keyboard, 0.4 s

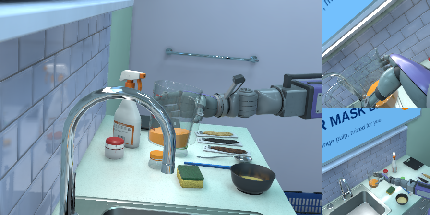R 59 276 1039, -50 19 -85, -87 -14 48, 93, tips 15 -13 121, 21 113 113, 4 106 122, -12 103 119, -28 100 99. Camera 1436, 2 25 97, 100 -9 0

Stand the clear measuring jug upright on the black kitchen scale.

> a21 f1 w50 i1 e14 x1 thumb 0 -1 1
